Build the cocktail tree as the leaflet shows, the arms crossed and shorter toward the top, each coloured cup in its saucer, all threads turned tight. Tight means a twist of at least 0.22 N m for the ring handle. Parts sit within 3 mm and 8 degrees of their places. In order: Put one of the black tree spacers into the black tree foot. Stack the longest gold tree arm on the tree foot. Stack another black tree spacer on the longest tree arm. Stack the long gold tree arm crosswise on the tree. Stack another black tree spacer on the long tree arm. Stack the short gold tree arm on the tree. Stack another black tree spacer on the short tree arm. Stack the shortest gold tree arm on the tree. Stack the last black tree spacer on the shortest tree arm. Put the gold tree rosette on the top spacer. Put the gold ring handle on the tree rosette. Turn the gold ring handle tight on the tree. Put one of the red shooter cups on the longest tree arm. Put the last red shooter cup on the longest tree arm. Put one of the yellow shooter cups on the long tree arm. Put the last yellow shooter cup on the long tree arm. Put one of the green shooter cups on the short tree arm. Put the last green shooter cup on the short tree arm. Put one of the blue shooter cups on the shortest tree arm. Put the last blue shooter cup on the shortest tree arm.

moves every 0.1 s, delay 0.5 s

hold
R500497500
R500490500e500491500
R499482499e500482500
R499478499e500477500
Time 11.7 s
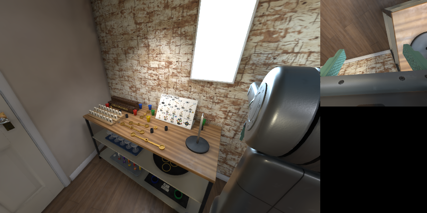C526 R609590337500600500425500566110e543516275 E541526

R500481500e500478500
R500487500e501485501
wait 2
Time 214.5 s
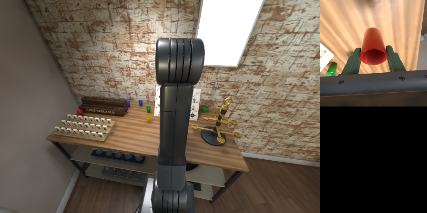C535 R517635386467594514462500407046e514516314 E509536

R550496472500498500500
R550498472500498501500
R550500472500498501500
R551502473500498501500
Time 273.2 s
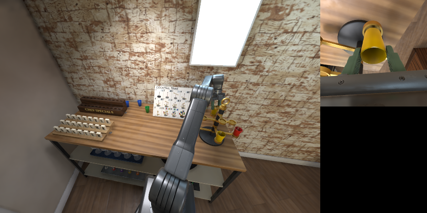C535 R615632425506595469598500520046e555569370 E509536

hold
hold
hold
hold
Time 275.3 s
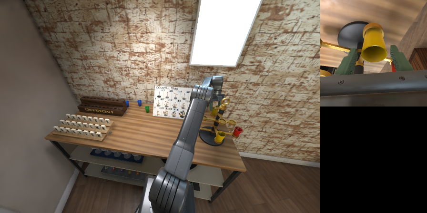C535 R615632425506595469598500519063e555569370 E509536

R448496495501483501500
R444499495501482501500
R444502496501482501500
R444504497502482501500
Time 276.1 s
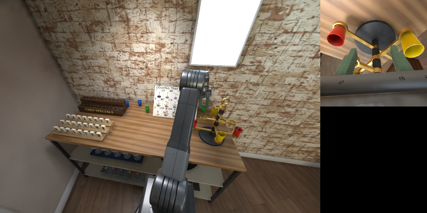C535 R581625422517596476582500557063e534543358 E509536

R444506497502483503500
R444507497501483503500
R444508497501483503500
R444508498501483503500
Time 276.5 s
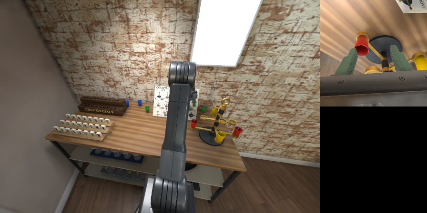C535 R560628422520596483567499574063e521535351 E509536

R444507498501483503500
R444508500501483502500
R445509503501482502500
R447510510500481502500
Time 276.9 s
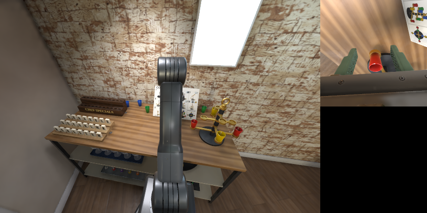C535 R536631421520597490546500589063e510531346 E509536

R449512516500481502500
R452514523500481502500
R457515529500481501500
R464516537500482500500
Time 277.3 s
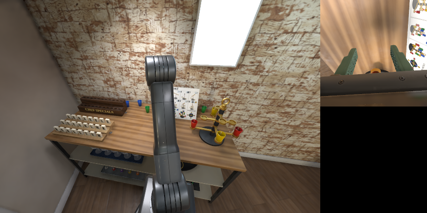C535 R509636422519598497517500598063e500530344 E509536

R470516543501482499500
R475516547501483499500
R479516548501484499500
R481516550501485499500
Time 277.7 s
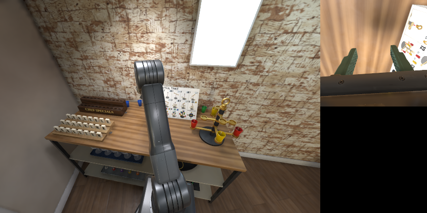C535 R489642433518598501489501599063e490537351 E509536

R482516549502485499500
R484514545501487499500
R487510539501490500500
R492506529501494501500
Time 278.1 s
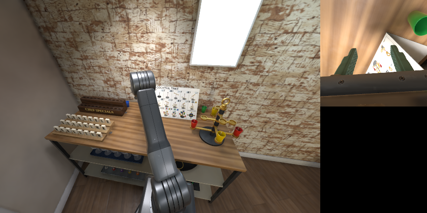C535 R479648451519598506468501595063e482552365 E509536

R496503517500497501500
R499500507500499501500
hold
hold
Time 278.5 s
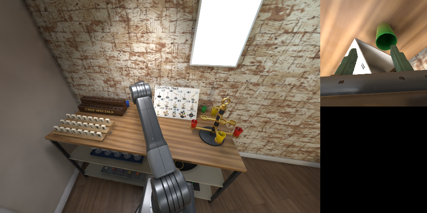C535 R472655472519598510449501586063e477573376 E509536

hold
hold
hold
R502499499
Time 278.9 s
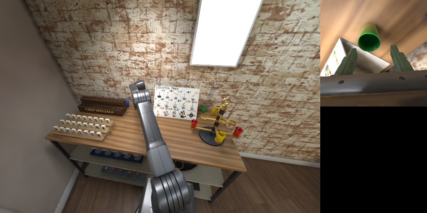C535 R471656475518598510448500585063e477580380 E509536

R503499499
hold
R501499499
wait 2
R501503496
R501509493500500500495
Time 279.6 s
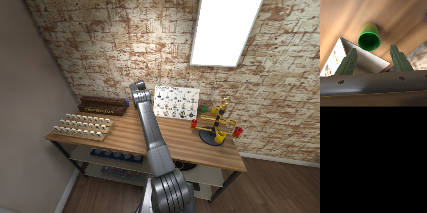C535 R471656475518598511448500585063e477580380 E509536

R500516493
R500520495
R501519497
R501514498
hold
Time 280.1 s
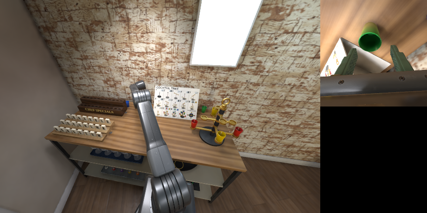C535 R471659474518598510448500585063e477579379 E509536

R501501499
hold
R501499499501500500483
hold
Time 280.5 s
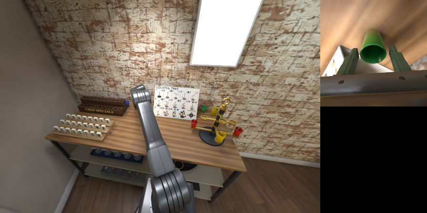C535 R471666473518598510448500585058e477581380 E509536

hold
hold
hold
hold
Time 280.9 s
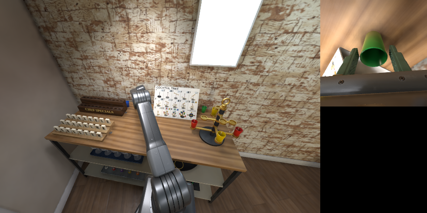C535 R471667473518598511448500585045e477581380 E509536

R501492499
R501485498
R502473492
R504465484499500501500
R506456475499500502500
R508454469499501502500
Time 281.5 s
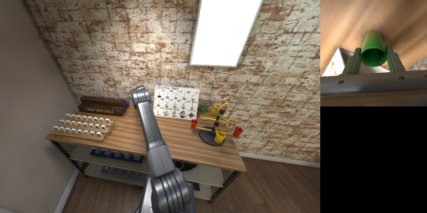C535 R471665473518598511448500585044e477580379 E509536

R511454467499501502500
R515457467498501501500
R523460468
R530463468500501500500
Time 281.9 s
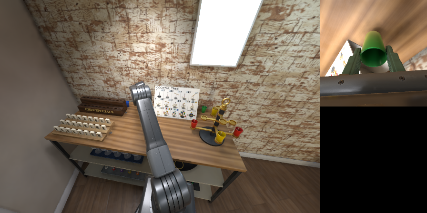C535 R473649465516598510448499585044e479567374 E509536

R537469470500502499500
R543474472500502499500
R547480475500502498500
R550482476501502498500
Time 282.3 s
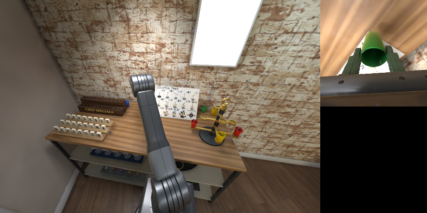C535 R481632452515598509449500586044e485548361 E509536

R550485476
R550486476
R551489477
R551491478499500501500
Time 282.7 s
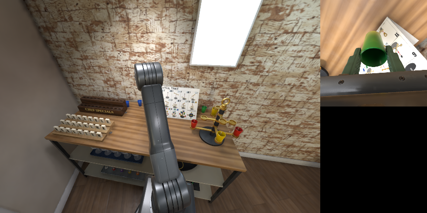C535 R499622441517598509451500587044e494534349 E509536

R551493478499499502500
R551494477499498501500
R551496476
R550496476499499500500
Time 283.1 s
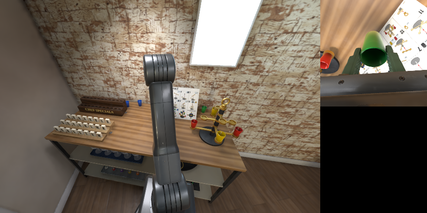C535 R518617432517598510452500588044e504527340 E509536

R550497475500499500500
R550497474
R550498473500499499500
R550497474501499498500
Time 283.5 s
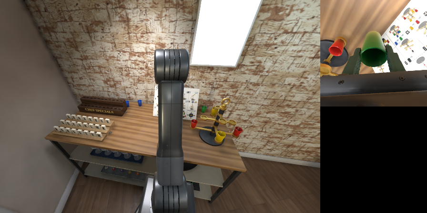C535 R540615423515598509450500587044e513523333 E509536

R549498475501499498500
R546499475501499498500
R537503480
R526508485500500498500
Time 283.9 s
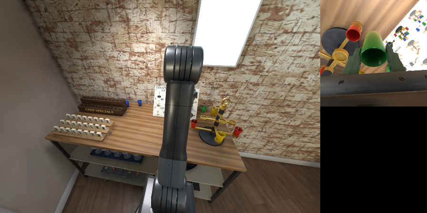C535 R561614412515598509449499586044e520521328 E509536

R514511492
R505511496
R501507498
hold
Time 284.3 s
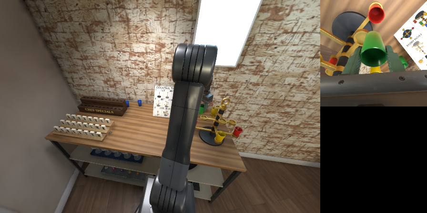C535 R582615402517598511448499585044e526520324 E509536

hold
hold
hold
hold
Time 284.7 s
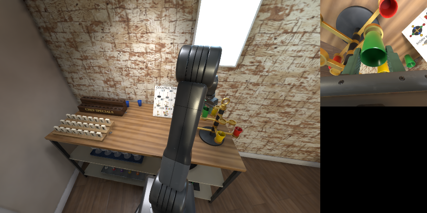C535 R585619400518598511448500585044e528521325 E509536

R498499500
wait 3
R499501499
R499504499
R499506499
R500506499
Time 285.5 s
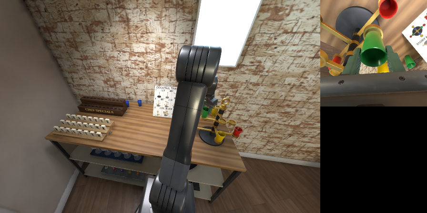C535 R585619401518598511448500585044e528521325 E509536

R500505499
R499504498500500500518
R499502498
R499500499
hold
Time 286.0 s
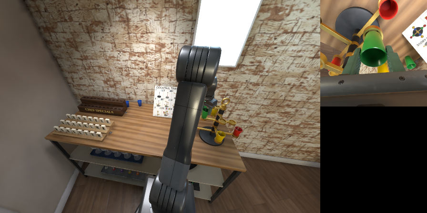C535 R585621401518598511448500585044e528521326 E509536

hold
hold
hold
hold
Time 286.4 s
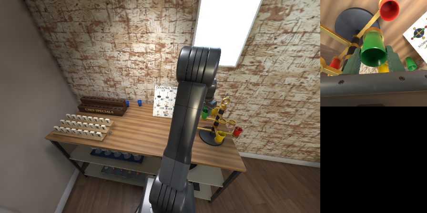C535 R585623400518598511448500585044e528521327 E509536

R499494499
R499487499500500500503
R500478499500498500500
R500471499500496500500
R500473500500494499500
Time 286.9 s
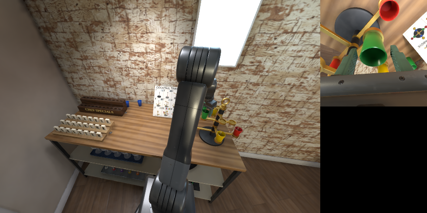C535 R584622400518598511448500585062e528521327 E509536

R499479502501491499500
R499486509502488498500
R500490516502485498500
R501493522502483498500
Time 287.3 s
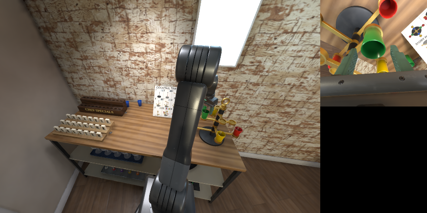C535 R585613401518598511444500583066e527520323 E509536

R502495525502483498500
R501496527503483498500
R500497527503482498500
R501497527503483498500
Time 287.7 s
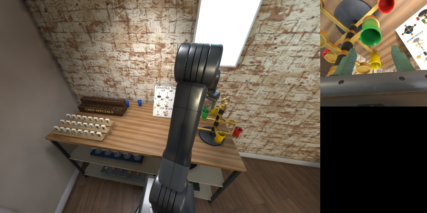C535 R585607406517597517429500571065e526519322 E509536

R501498525503485499500
R500498519502488499500
R500498511502492499500
R499498505
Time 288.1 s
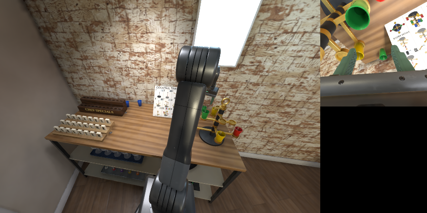C535 R585606418515596525413500550065e528522328 E509536

hold
hold
hold
B500496500
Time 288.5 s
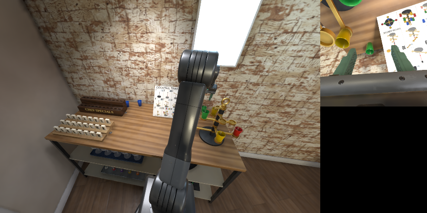C535 R586605425512595529407500536065e530524332 E509536

B502483500
B503468500
R504501499500500501500 B504459500
R503500498 B503461500
B502474500
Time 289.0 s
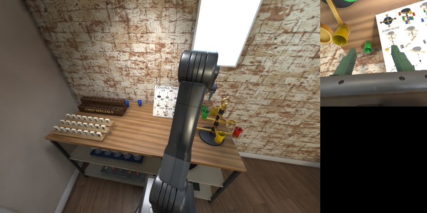C535 R586605425512595530407500536065e531525333 E509536

hold
hold
hold
hold
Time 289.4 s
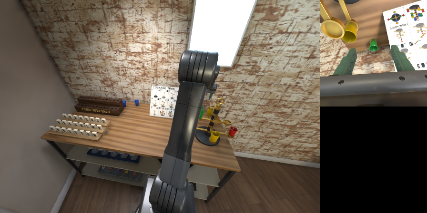C535 R586606425511595529407500536065e532525333 E509536

hold
hold
hold
R500500504500499500500
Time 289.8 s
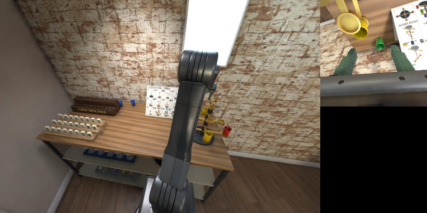C535 R585605425511595530407500536065e531524333 E509536

R501501511500498500500
R504504521500496500500
R506507529501493500500
R509515534502490499500
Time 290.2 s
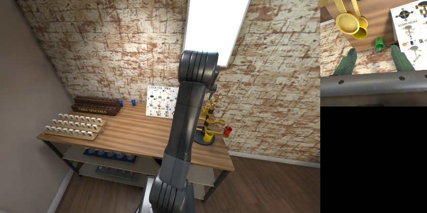C535 R586605425511595529407500536065e531525333 E509536

R510522536502488499500
R511529536503486499500
R512533535504486500500
R511535535505487500500
